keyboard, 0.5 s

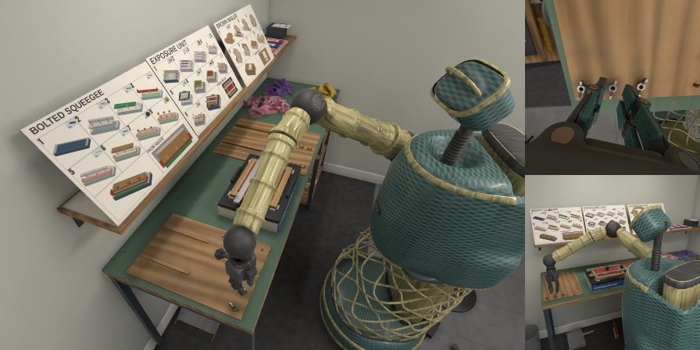R -49 869 433, 0 100 0, 65 0 76, 28. Camera 937, 1 68 74, 100 -2 0

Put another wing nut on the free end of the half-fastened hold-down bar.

> f29 w1
